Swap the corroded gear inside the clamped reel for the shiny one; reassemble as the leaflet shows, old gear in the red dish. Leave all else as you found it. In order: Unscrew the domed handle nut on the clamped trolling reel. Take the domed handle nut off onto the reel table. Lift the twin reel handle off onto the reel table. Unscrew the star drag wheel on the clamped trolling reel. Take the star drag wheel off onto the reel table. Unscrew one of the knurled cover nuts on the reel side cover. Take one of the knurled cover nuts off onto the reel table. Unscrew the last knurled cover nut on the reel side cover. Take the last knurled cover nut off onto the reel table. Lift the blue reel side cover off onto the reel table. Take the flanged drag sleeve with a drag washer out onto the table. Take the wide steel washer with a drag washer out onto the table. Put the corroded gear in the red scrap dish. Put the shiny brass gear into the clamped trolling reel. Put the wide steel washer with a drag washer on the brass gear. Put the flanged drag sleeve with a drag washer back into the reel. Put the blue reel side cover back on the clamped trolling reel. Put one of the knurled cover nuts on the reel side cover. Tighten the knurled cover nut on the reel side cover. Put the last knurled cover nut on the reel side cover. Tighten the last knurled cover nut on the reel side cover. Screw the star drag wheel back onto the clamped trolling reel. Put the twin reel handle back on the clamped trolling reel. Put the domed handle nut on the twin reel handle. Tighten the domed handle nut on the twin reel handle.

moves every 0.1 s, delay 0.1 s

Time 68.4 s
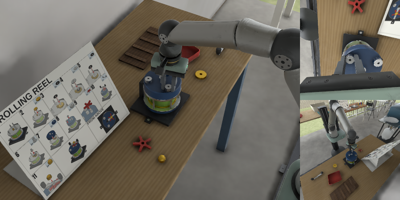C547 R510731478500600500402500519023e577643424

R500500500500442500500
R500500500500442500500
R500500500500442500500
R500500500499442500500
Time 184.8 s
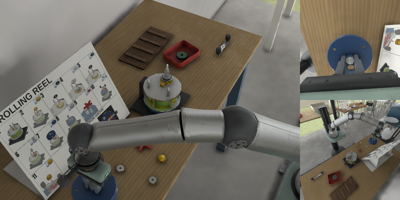C547 R455742393500600500414500550021e544673391

R524460546
R525461548
R526461549
R526462549
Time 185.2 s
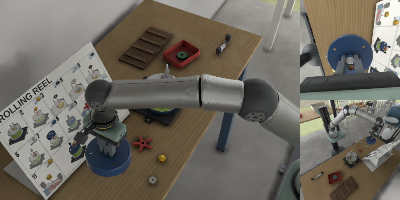C547 R466724413500600500414500550021e554659399

R526466550
R526472550
R526482549
R525492549
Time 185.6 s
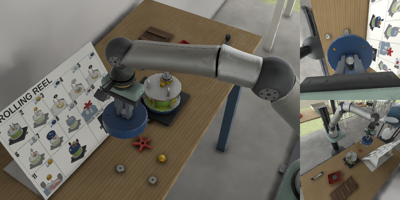C547 R478711436500600500414500550021e563650407

R525497549
R526499549
R526499549
R525499549
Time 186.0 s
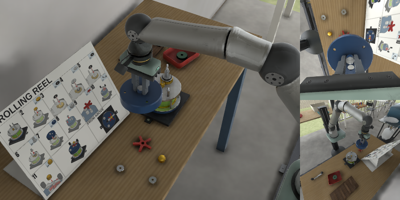C547 R489710458500600500414500550021e569646415

R526500549
R526500548
R523500543
R519500536
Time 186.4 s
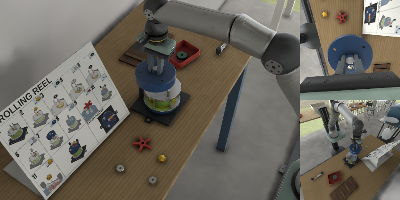C547 R500710479500600500414500550021e572646424

R513499525
R508499515
R503499507
hold
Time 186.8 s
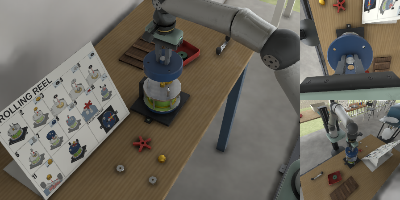C547 R506710489500600500414500550021e573647429

hold
hold
R500506500
R500513500
R500523500
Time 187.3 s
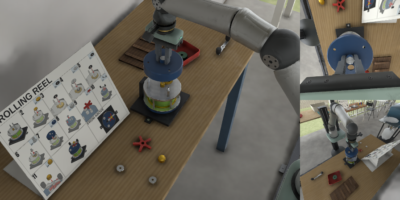C547 R506711489500600500414500550021e573647429

R500529499
R500528499
R500523500
R500516500
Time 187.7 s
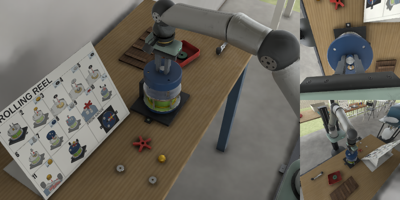C547 R505722489500600500414500550021e572648429

R500511500
R500507500
R501506500
R501504500
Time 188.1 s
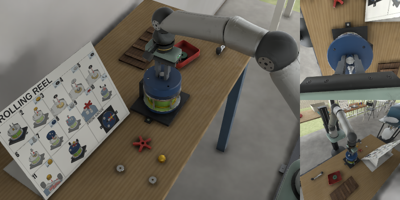C547 R505728489500600500414500550021e571649430

R500501500
hold
hold
R500502500
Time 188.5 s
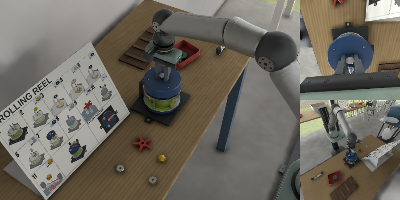C547 R506729489500600500414500550021e570649430

R500504500
R500505500
R500504500
R500502500
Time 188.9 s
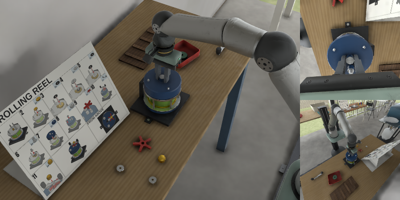C547 R505731489500600500414500550021e570650430

hold
R500500500
hold
R500501500500500500513
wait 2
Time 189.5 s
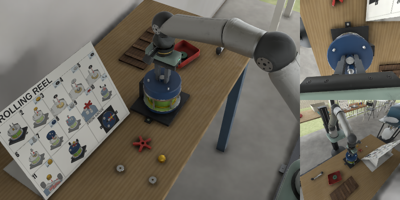C547 R505732489500600500414500550034e570650430

hold
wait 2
R500494500
R500486500
R500481500500498500500
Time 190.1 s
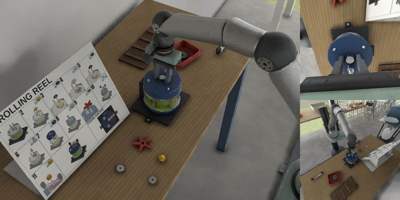C547 R505730489500600500414500550034e570650430

R500482498500493500500
R499489489500481500500
R497495479500469500500
R496499464500463500500
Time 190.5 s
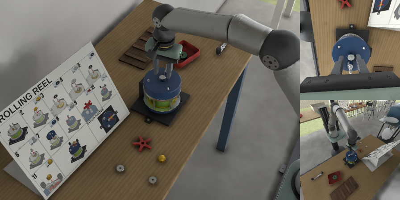C547 R505724486500600500405500531034e572648429

R495500451500462500500
R494500444500463500500
R494501443500463499497
R494507443500463499497
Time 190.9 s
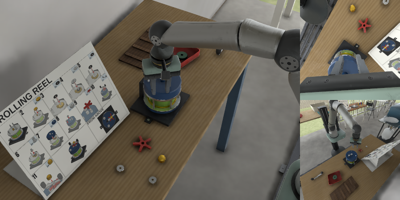C547 R503724464500600500404500474034e578642422

R494516442499463500500
R493528442499463500500
R494536443500463500500
R494540443500463500500
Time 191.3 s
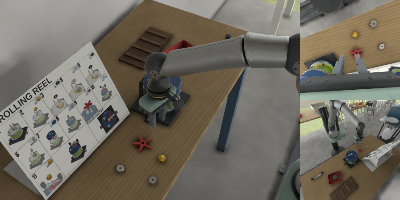C547 R500733438500600500434500425031e580639415

R494540444499463500500
R494538449499463500500
R495534456500463500500
R497525469500463500500
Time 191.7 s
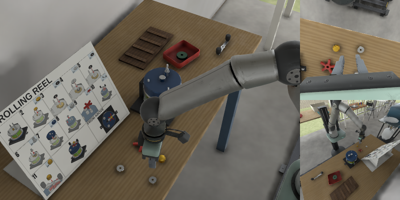C547 R498750415500600500486500401031e574642412

R498516481500465500500
R499507492499479501500
hold
R501500501500499500500
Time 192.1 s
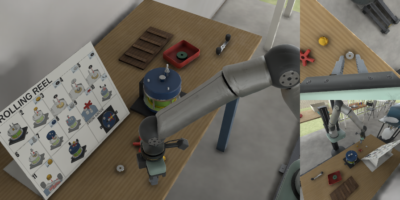C547 R497756407500600500527500404031e570645412

hold
R500500500
R500501500500501500500
R500507500
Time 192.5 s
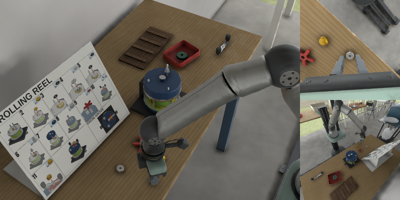C547 R497756407500600500527500404031e570645412

R500512500
R500512500
R501510500
hold
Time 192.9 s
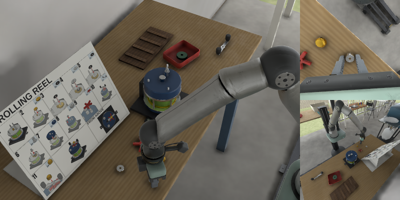C547 R497761407500600500527500404031e568646412

hold
R499500500
R499500500500500500469
hold
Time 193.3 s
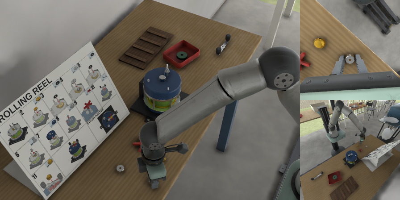C547 R497762408500600500527500404031e568647412

hold
hold
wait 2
R500493500500498500500
R501483502500493500500
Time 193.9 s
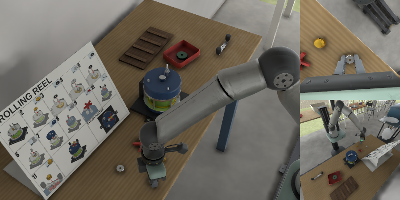C547 R497762407500600500527500404023e568647412

R502472510500479500500
R504464522500464500500
R507459537500458500500
R509458550500457500500
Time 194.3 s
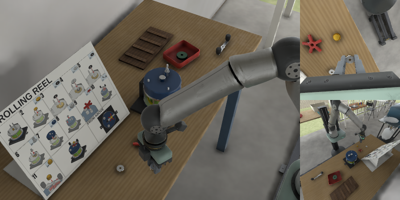C547 R498748414499600500562500422023e574643416

R510459557500457499500
R511462558500457499500
R511469558500457500500
R512479559500457500500
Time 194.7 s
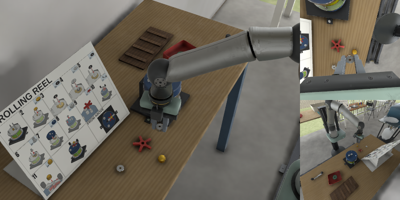C547 R503730439500600500597500477023e585639426

R511489559500457500500
R511497557500457500500
R510500553500456500500
R508500546500457500500
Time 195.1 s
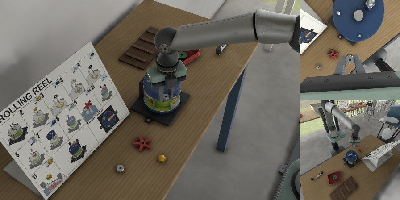C547 R508726465500600499591500542023e590641437

R506500532501457500500
R504500519501460501500
R502500509500475500500
hold
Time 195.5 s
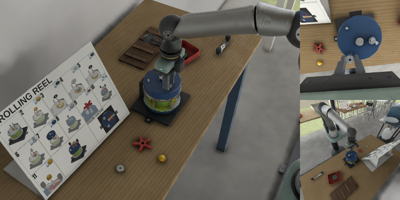C547 R510726478500600500551500586023e592645446

R499500499500499500500
R500500499
R500501500
R500505500
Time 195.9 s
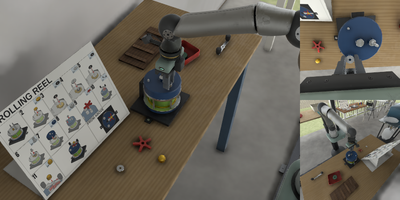C547 R510726478500600500548500588023e592645447

R500509500
R500509500
R500507500
R500504500
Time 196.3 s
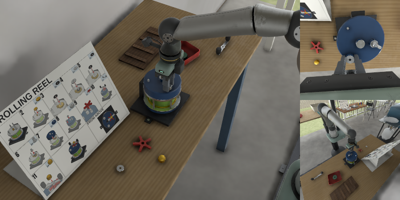C547 R510730478500600500548500588023e592646448

hold
hold
R499501500500525500500
R499501500500549500500
R499501500500557500500
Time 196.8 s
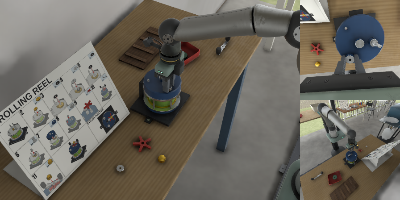C547 R510730478500600500561500579023e591646447

R499501500500558500500
R500501500500558500500
R500501500500558500500
R500501500500558500500
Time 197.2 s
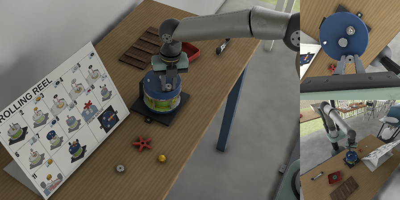C547 R510730478500600500600500503023e588644442

R500501500500558500500
R500501500500558499500
R500501500500558499500
R500501500500558500500
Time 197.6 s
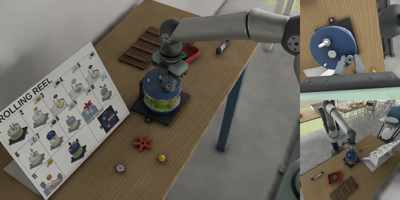C547 R510730478500600500565500424023e586643437

R500500500500558500500
R500500500500558500500
R500500500500558500500
R500500500500557499500
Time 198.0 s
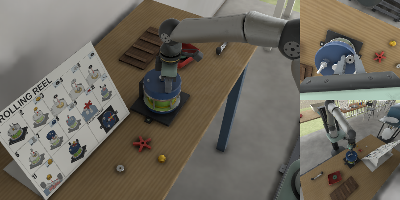C547 R510730478500600500481500402023e583642432

R500500500500557500500
R500500500500558500500
R500500500500558500500
R500500500500557500500
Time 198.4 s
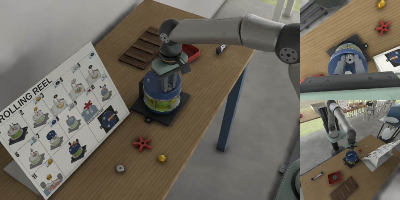C547 R510730478500600500412500453023e580643428

R500500500500558500500
R500500500500558500500
R500500500500558500500
R500500500500558500500
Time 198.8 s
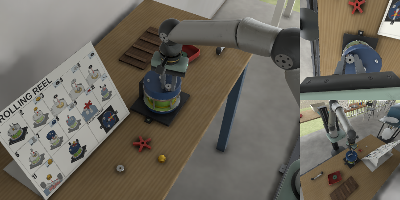C547 R510730478500600500408500540023e577643424

R500500500500557500500
R500500500500557500500
R499500500500558500500
R499500500500558500500
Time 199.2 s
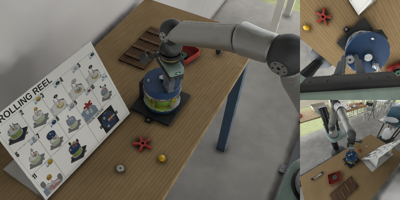C547 R510730478500600500473500596023e574644420

R499500500500556500500
R500500500500544500500
R500500500500530500500
R500500500500516500500
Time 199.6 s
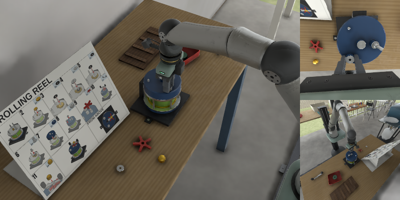C547 R510730478500600500551500586023e570645415

hold
hold
R500500500500500500510
hold
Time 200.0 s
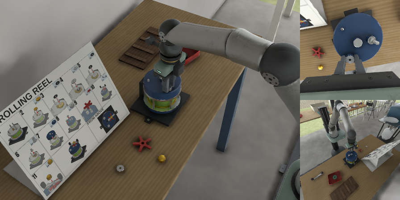C547 R510730478500600500563500578023e569646415

hold
hold
R500500500500496500500
R500500500500475500500
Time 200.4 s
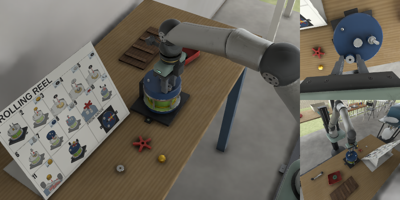C547 R510730478500600500563500578033e569646415

R500500500500453500500
R500500500500444500500
R500500500500443500500
R500500500500442500500
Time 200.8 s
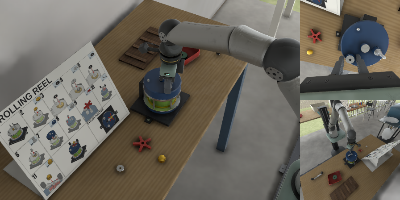C547 R510730478500600500508500600033e572644418

R500500500500442500500
R500500500500442500500
R500500500500443500500
R500500500500443500500
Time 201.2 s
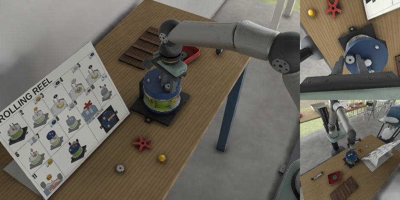C547 R510730478500600500427500568033e576643422

R500500500500442500500
R500500500500442500500
R500500500500442499500
R500500500500442499500
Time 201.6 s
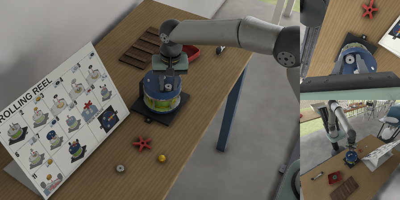C547 R510730478499600500401500486033e579642426

R500500500499443500500
R500500501499443500500
R500500501500442500500
R500500500500442500500
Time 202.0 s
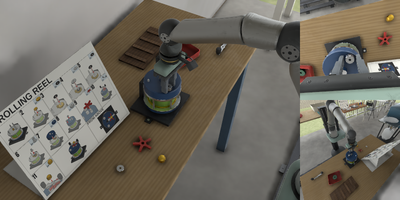C547 R510730478500600500448500414033e582643431

R500500499500442500500
R500500500500442500500
R500500500500443500500
R500500500500443500500
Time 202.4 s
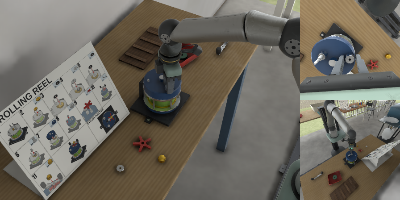C547 R510730478500600500535500406033e584643435

R500500500500442500500
R500500500500442500500
R500500500500442500500
R500500500500442500500
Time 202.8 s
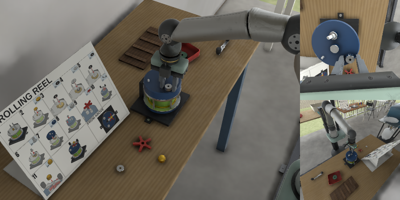C547 R510730478500600500595500468033e587643440

R500500500500442500500
R500500500499443500500
R500500500499445500500
R500500500500456500500
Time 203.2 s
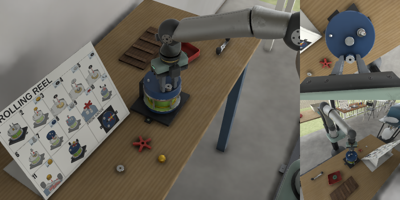C547 R510730478500600500584500554033e590645445

R500500500500470500500
R500501500500484500500
hold
hold
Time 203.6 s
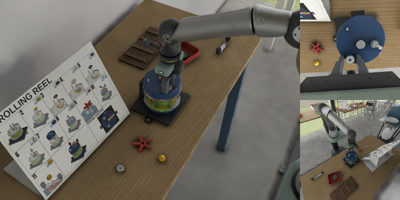C547 R510730478500600500548500588033e591646448

hold
R500499500500500500467
hold
hold
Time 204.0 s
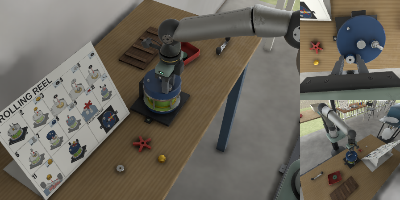C547 R510730478500600500548500588033e591646448

hold
hold
hold
hold
hold
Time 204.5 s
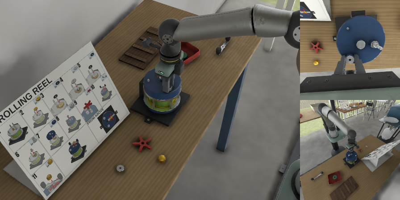C547 R510730478500600500548500588023e591646448

R500500500500504500500
R500501500500525500500
R500501500500547500500
R500501499500556500500
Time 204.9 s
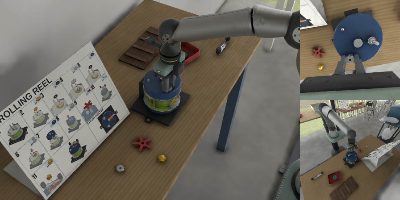C547 R510730478500600500570500572023e591645447

R500501499500558500500
R500501499500558500500
R500501500500557500500
R500501500500557500500
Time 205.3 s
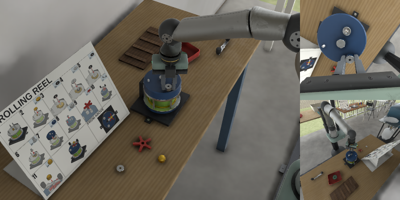C547 R510730478500600500600500491023e588644441

R500501499500558500500
R499501499500558500500
R499501500500558500500
R499501500500558500500
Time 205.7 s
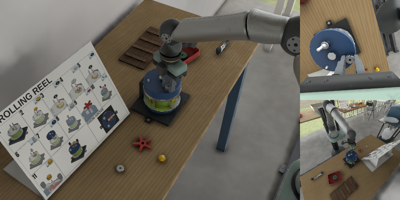C547 R510730478500600500556500417023e585643437

R499501500500558500500
R499501500500557500500
R499501500500557500500
R499501500500558500500
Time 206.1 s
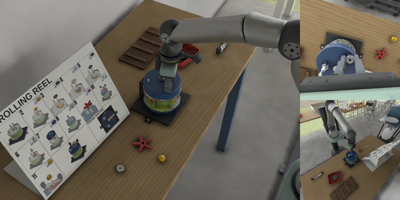C547 R510730478500600500470500405023e583642432

R499501500500558500500
R499501500500558500500
R499501500500558500500
R500501500500558500500
